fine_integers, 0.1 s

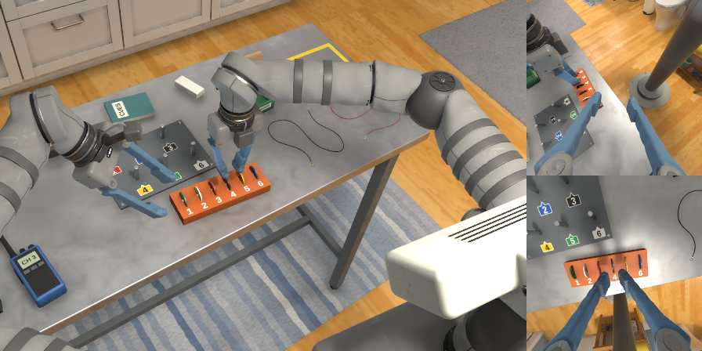R 604 3 88, 3 0 -100, 6 -100 0, 18. L 517 182 196, -22 -61 -76, -81 55 -21, 52. Camera -58 352 1005, 52 -34 -78, -44 -89 10
60446,275,8813,31372,1016,434,1803,51689,18215,19603,11063,-23069,6577,5186

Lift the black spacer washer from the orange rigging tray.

61032,656,7828,31416,1002,636,1803,53462,16871,18300,12415,-21096,7587,5186
